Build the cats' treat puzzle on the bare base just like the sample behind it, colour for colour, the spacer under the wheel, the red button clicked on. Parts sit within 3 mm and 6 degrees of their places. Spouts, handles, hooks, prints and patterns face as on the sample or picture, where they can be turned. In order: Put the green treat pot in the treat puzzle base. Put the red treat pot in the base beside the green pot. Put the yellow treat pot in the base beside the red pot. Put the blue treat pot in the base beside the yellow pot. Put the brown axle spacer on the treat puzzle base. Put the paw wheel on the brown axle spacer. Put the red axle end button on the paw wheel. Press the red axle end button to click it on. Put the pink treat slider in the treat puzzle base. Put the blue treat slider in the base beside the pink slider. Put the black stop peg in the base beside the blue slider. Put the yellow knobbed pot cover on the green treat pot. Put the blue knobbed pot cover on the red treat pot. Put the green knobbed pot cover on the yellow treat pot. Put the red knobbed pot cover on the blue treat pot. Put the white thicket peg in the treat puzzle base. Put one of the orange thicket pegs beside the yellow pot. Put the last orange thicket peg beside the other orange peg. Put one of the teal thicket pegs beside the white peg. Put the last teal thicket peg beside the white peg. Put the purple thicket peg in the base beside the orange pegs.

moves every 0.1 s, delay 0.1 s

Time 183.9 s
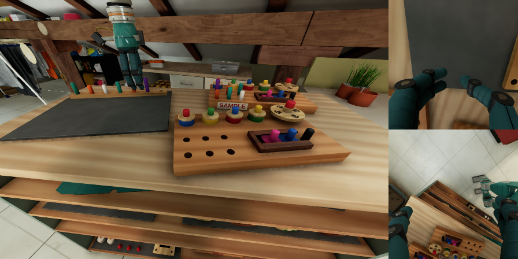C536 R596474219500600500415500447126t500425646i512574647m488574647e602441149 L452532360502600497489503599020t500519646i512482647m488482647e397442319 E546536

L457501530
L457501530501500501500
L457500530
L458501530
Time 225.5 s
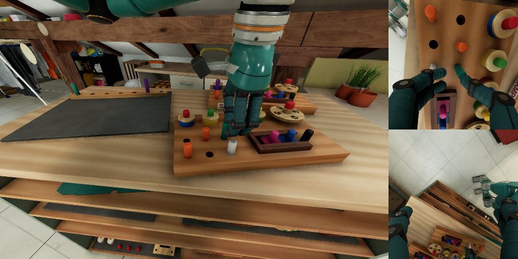C536 R596475219500600500415500447126t500425646i512574647m488574647e602441149 L519538308499599515490485598022t500520645i512481646m488482646e455484337 E546536

L496504498t500498500
L497501498
L497497499
L498493499t500497500
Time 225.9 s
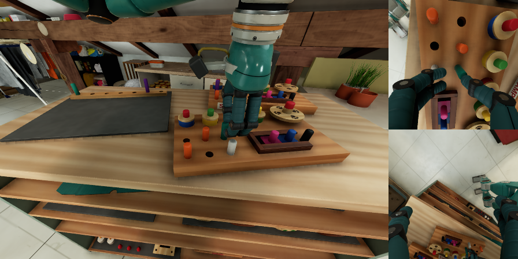C536 R596475219500600500415500447126t500425646i512574647m488574647e602441149 L519537308498599515490485598023t500521646i512481646m488482646e454484337 E546536

L500490500t500497500
Lt500499500
Lt500501500
L500500500
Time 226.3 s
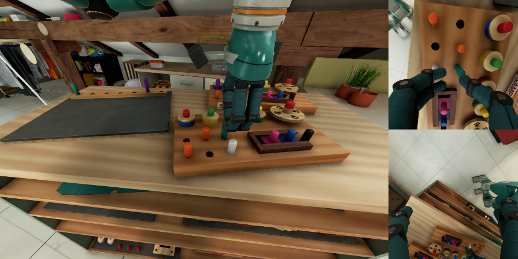C536 R596475219500600500415500447126t500425646i512574647m488574647e602441149 L518534308498599514490485598020t500518646i512481646m488482646e454483337 E546536

hold
L500499500
L497493501e498487503
L492487505e492477506
L478487513e473477506
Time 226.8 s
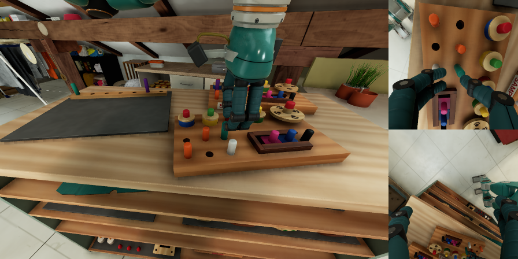C536 R596475219500600500415500447126t500425646i512574647m488574647e602441149 L517532308498599515490485598021t500519646i512481646m488482646e453477339 E546536

L463491520499500500500e453480503
L455494525498500500500
L453499526
L453501527499500500500
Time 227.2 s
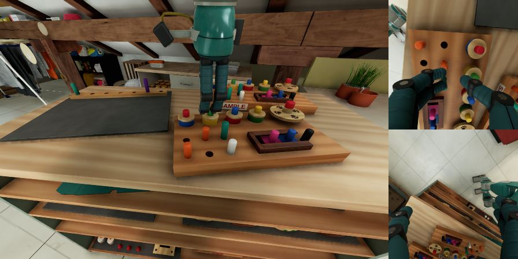C536 R596475219500600500415500447126t500425646i512574647m488574647e602441149 L502528317499599513490487599021t500519646i512481646m488482646e429468338 E546536

L453500527498500500500
L453500527
L453501526499500501500
L454501526499500501500
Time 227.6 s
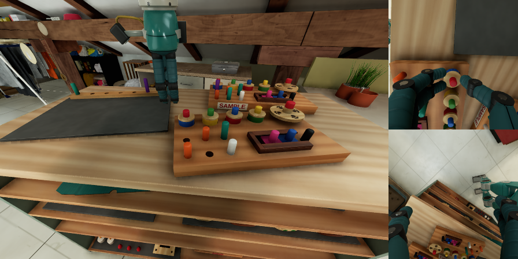C536 R596475219500600500415500447126t500425646i512574647m488574647e602441149 L481529329499599510490490599021t500519646i512481646m488482646e406453329 E546536

L454500527498500500500
L453500527
L453500527499500500500
L454501527499500500500
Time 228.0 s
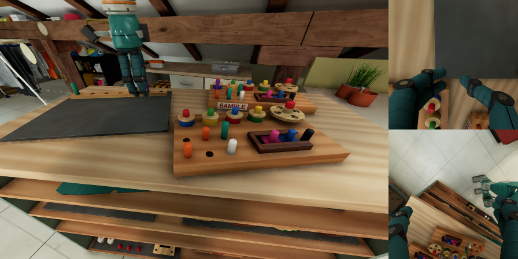C536 R596475219500600500415500447126t500425646i512574647m488574647e602441149 L460529341499600508489492599021t500519646i512481646m488482646e395436315 E546536

L454501527498500500500
L453501527
L453500527499500500500
L453500527499500500500
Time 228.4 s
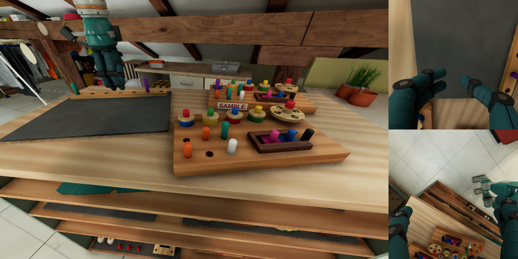C536 R596475219500600500415500447126t500425646i512574647m488574647e602441149 L440530353500600506489494599021t500519646i512481646m488482646e393428308 E546536

L454501527499500500500
L454501527499500500500
L453501527499500500500
L453501527498500501500
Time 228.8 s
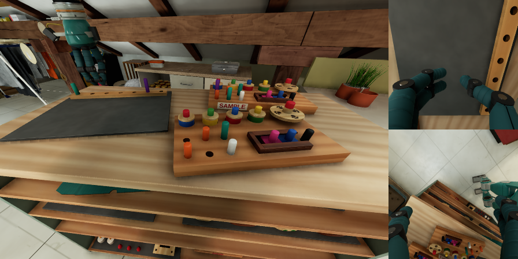C536 R596475219500600500415500447126t500425646i512574647m488574647e602441149 L419530365501600504489496599021t500519646i512481646m488482646e392428307 E546536

L453501527
L453501527499500500500
L453500527499500500500
L453501528499500500500
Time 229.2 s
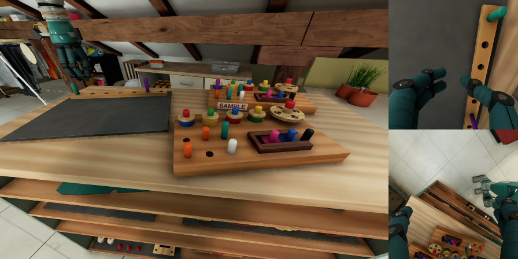C536 R596475219500600500415500447126t500425646i512574647m488574647e602441149 L399530377501600502488499599021t500519646i512481646m488482646e392434312 E546536

L454502527499500500500
L458504524499500501500
L463507521499500501500
L473510515
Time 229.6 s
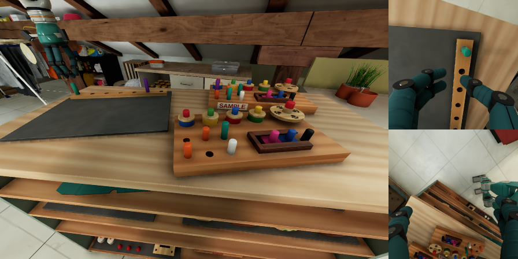C536 R596475219500600500415500447126t500425646i512574647m488574647e602441149 L380532388502600499489501599021t500519646i512481646m488482646e395448320 E546536

L484513510
L492509505
hold
L499500500
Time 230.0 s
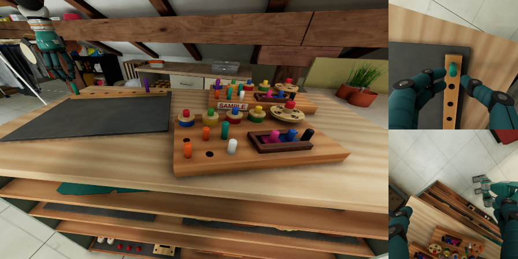C536 R596475219500600500415500447126t500425646i512574647m488574647e602441149 L374536391502600499489501599021t500519646i512481646m488482646e397456323 E546536

hold
hold
L500504501
L500511502t500498500m500501500
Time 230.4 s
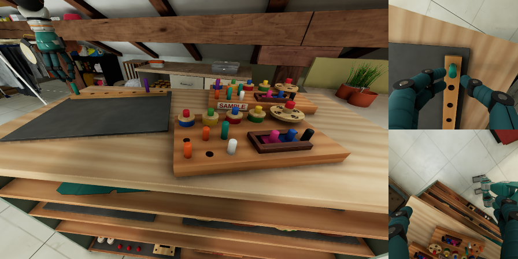C536 R596475219500600500415500447126t500425646i512574647m488574647e602441149 L374537391501600499489501599021t500519646i512481646m488482646e397456324 E546536

L500514501t500495500i500504500m500504500
L500513501t500495500
L500508500t500495500m500504500
Lt500495500i500504500m500505500
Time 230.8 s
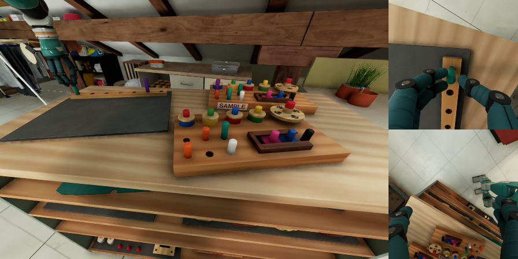C536 R596475219500600500415500447126t500425646i512574647m488574647e602441149 L374542392501600499489501599013t500514646i512485646m488485646e398460325 E546536

Lt500495500i500504500
Lt500499500m500500501
L500499500i500504501m500499500
L500498500i500504500
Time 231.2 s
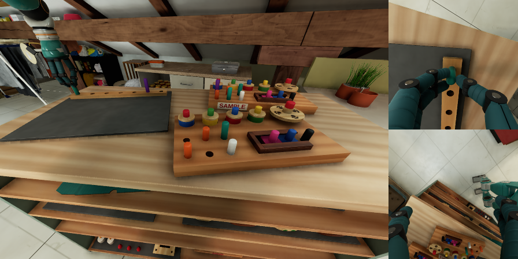C536 R596475219500600500415500447126t500425646i512574647m488574647e602441149 L374542391501600499489501599009t500513646i512488647m488486647e398460325 E546536

L500492501t500498499i500500499m500503499
L501486500t500493497i500502498m500506498
L506480496t500491497i500503498m500507498
L513477490
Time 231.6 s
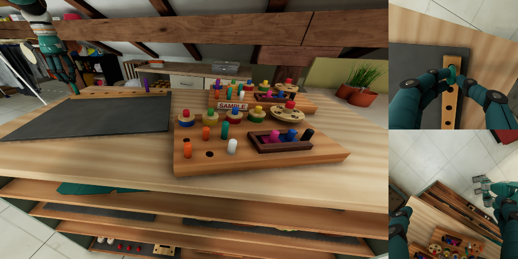C536 R596475219500600500415500447126t500425646i512574647m488574647e602441149 L375537391501600499489501599007t500511645i512488646m488487647e397455323 E546536

L524481483i500505499
L534489476
L541495472i500505498
L545498470m500507497e493473480
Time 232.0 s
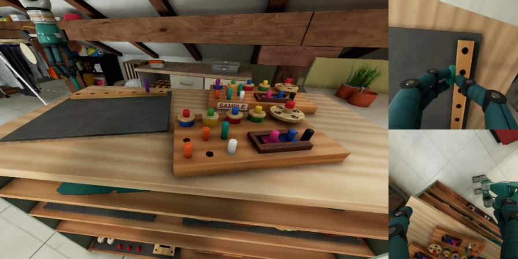C536 R596475219500600500415500447126t500425646i512574647m488574647e602441149 L388531382501600500488500599006t500511646i512489646m488487647e393438314 E546536

L546500469e494479482
L546500469
L545500469499501500500m500506498
L545500469
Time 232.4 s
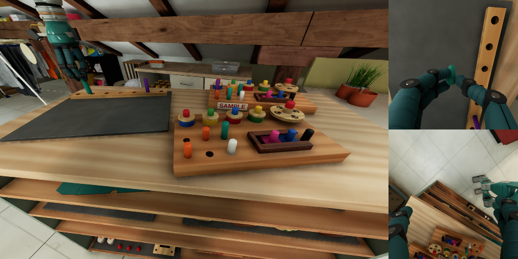C536 R596475219500600500415500447126t500425646i512574647m488574647e602441149 L408530368500600500489500599006t500511646i512489646m488488647e391430308 E546536

L545500469
L545500469
L545500469
L545500470e500502502
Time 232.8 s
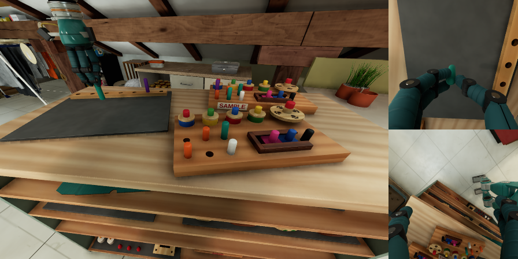C536 R596475219500600500415500447126t500425646i512574647m488574647e602441149 L428530355500600499489501599006t500511646i512489646m488487647e392426306 E546536

L544500470e500506505
L544500470
L544500469
L544500469
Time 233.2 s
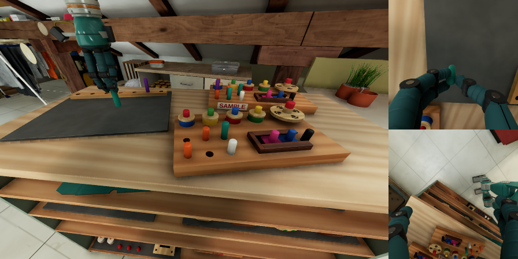C536 R596475219500600500415500447126t500425646i512574647m488574647e602441149 L447530341500600499489501599006t500511646i512489646m488487647e393430309 E546536

L545500470
L545500470
L544499471
L544499471
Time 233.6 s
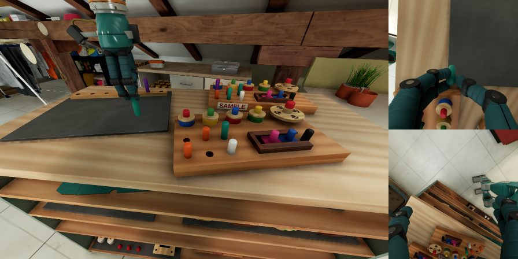C536 R596475219500600500415500447126t500425646i512574647m488574647e602441149 L467529328500600499489501599006t500511646i512489646m488487647e397442320 E546536

Re500500501 L544500471e529543531
L544500470
L545500470500500499500
L544500470
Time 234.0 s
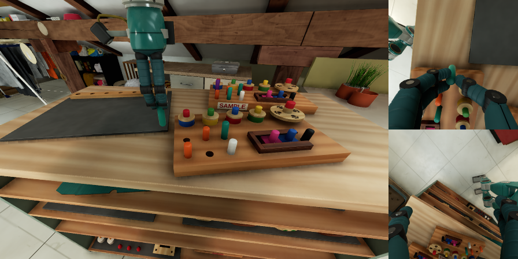C536 R596475219500600500415500447126t500425646i512574647m488574647e602441149 L486529315500600499489501599006t500511646i512489646m488487647e413462333 E546536

L540500472
L535501477499500500500e548522511
L529504481
L524506484
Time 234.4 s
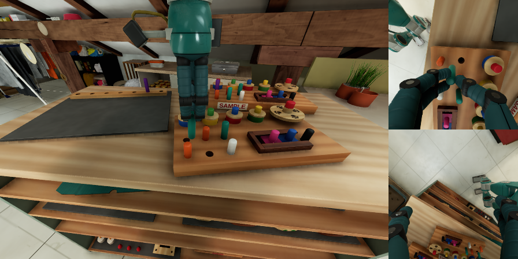C536 R596475219500600500415500447126t500425646i512574647m488574647e602441149 L502530304499600499490501599006t500511646i512489646m488487647e434473339 E546536

L517509488
L511512492
L506511496
hold
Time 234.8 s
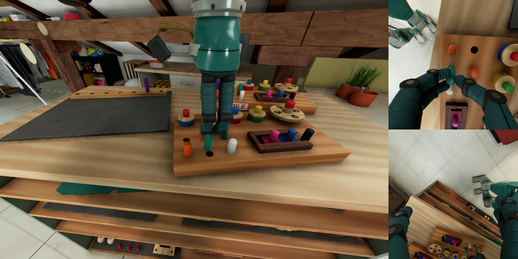C536 R596475219500600500415500447126t500425646i512574647m488574647e602441149 L507534300499600499490501599006t500511646i512489646m488487647e442478339 E546536

hold
hold
L501501500499500500500t500492496i500505498m500507497
hold
L501501501498500500500m500508497
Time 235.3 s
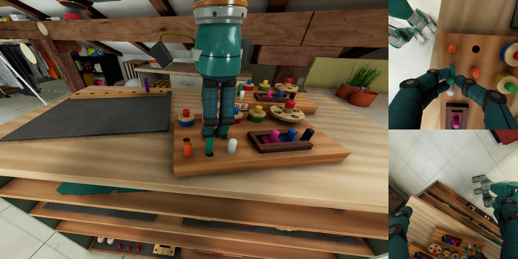C536 R596475219500600500415500447126t500425646i512574647m488574647e602441149 L508534300499600498490502599006t500511645i512489646m488487647e442479339 E546536

L501502501i500506498
L501504501
L500506500
L500508500
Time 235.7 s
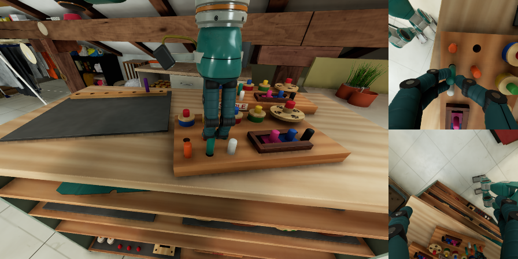C536 R596475219500600500415500447126t500425646i512574647m488574647e602441149 L508536300500600496490504599005t500511645i512489646m488488646e442479339 E546536

L499510500
L499512500t500492497m500509497
L499512500t500490496i500507497
Lt500489495i500508497m500510496
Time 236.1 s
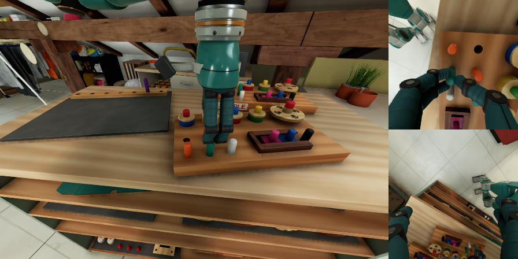C536 R596475219500600500415500447126t500425646i512574647m488574647e602441149 L508539300500600496490504599005t500510645i512489646m488488646e441481338 E546536

hold
hold
L500502500t500492497i500506498m500507498
L501501499t500497499i500502499m500503499
Lt500501500i500499500m500499500
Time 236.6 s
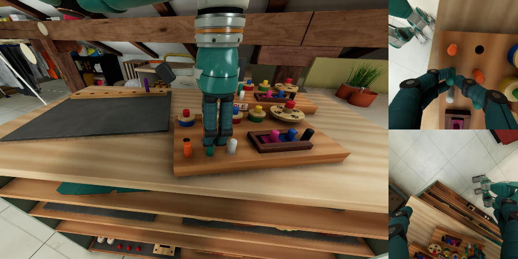C536 R596475219500600500415500447126t500425646i512574647m488574647e602441149 L508540300500600496490504599005t500510645i512489646m488488646e442482338 E546536

Lt500502500i500498500m500498500
Lt500503500i500497500m500496500
Lt500504500i500495500m500495500
Lt500507500i500493501m500494500
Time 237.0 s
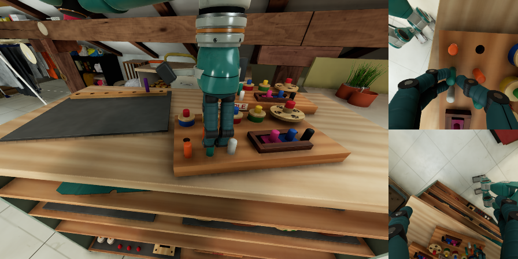C536 R596475219500600500415500447126t500425646i512574647m488574647e602441149 L508540300499600496490504599012t500514645i512486645m488484646e442482338 E546536

Lt500505500i500495501m500497500
Li500498501
L500499501
L500492501
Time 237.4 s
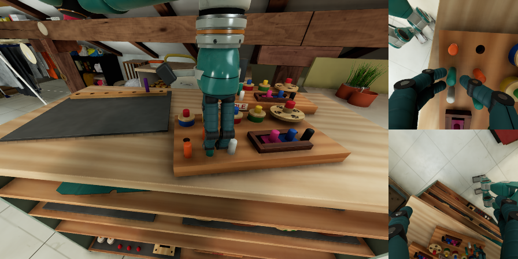C536 R596475219500600500415500447126t500425646i512574647m488574647e602441149 L508540300500600496490504599020t500519645i512482647m488481646e442482338 E546536

L499484503
L491480514
L483479527
L476486537
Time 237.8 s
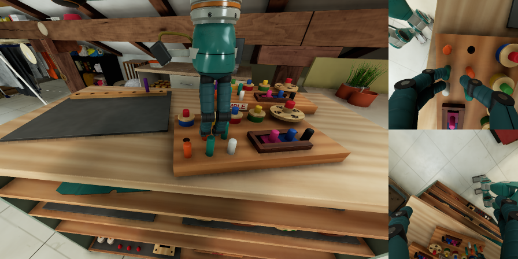C536 R596475219500600500415500447126t500425646i512574647m488574647e602441149 L504532306500600496489504599020t500519645i512482647m488481646e435475339 E546536

L473494543
L472498545501500500500
L472498545
L472498545
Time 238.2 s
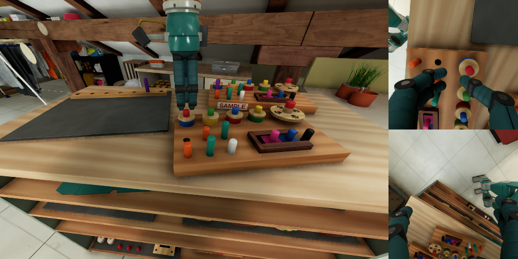C536 R596475219500600500415500447126t500425646i512574647m488574647e602441149 L492530326500600496489504599020t500519645i512482647m488481646e417465335 E546536

L472498546
L472499546501500500500
L472499545
L472499545
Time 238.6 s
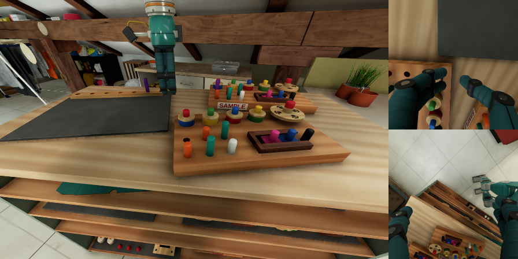C536 R596475219500600500415500447126t500425646i512574647m488574647e602441149 L480529346501600497489503599020t500519645i512482647m488481646e407457330 E546536

L472498545501500501500
L472498546
L472498546501500500500
L472499546
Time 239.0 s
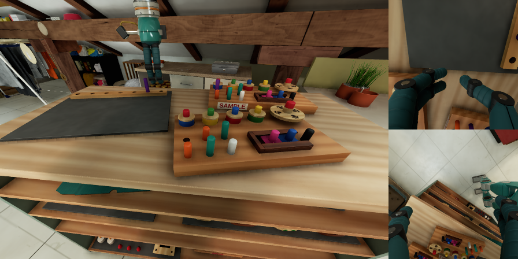C536 R596475219500600500415500447126t500425646i512574647m488574647e602441149 L468529366501600497489503599020t500519645i512482647m488481646e404455328 E546536

L472499545501500500500
L473499545
L473499545e509506505
L474503543502500500500
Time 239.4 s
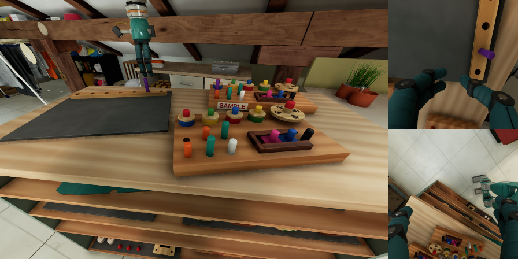C536 R596475219500600500415500447126t500425646i512574647m488574647e602441149 L456529386501600497489503599020t500519645i512482647m488481646e407458330 E546536

L477506538
L484512525
L492513513
L497508506
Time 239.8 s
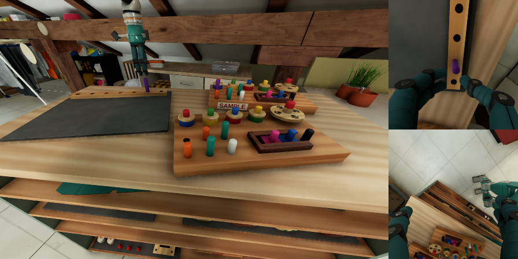C536 R596475219500600500415500447126t500425646i512574647m488574647e602441149 L449533397502600499489502599020t500519645i512482647m488481646e412463333 E546536

hold
L500500500
hold
L500501500
L500506500
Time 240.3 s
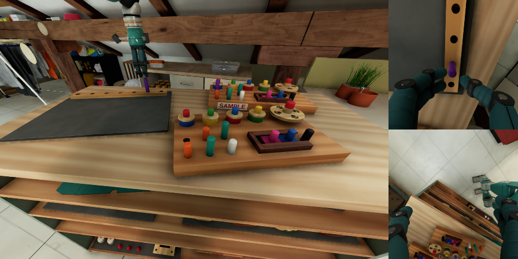C536 R596475219500600500415500447126t500425646i512574647m488574647e602441149 L448534398501600499489501599020t500519645i512482647m488481646e412464333 E546536

L500512500t500497500i500504500m500503500
L500514500t500496500i500505500m500504500
L500512500t500496500i500505500
L500506500t500496500i500505500m500504500
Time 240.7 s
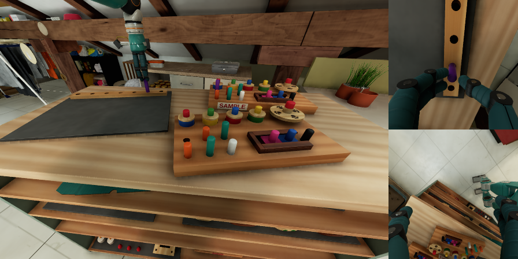C536 R596475219500600500415500447126t500425646i512574647m488574647e602441149 L448539398501600499489501599013t500516645i512486647m488485646e412466333 E546536

Lt500496500i500505500m500504500
L500500500t500496501i500505500m500504501
Lt500501500i500500499m500504500
L500499501i500500499m500505500
